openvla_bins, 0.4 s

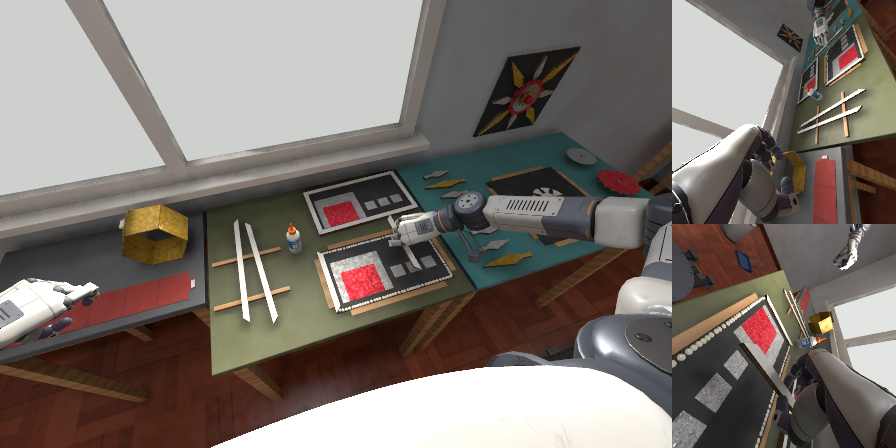R 185 48 793, -20 22 96, -95 21 -25, 3, tips 18 33 106, 18 59 108, 6 44 68, -10 41 61, -21 40 55. L -457 155 494, -12 25 96, -63 73 -27, 15, tips 17 -26 106, 17 -68 107, 7 -43 74, -9 -40 66, -21 -39 59. Base. Camera 726, 0 -62 -78

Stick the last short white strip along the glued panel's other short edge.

194 133 155 128 128 128 2 128 128 128 128 128 128 128 128 128 128 128 128 128 128 128 128 128 128 128 128 128 40 128 128 128 128 128 128 128 128 128 128 128 128 128 128 128 128 128 128
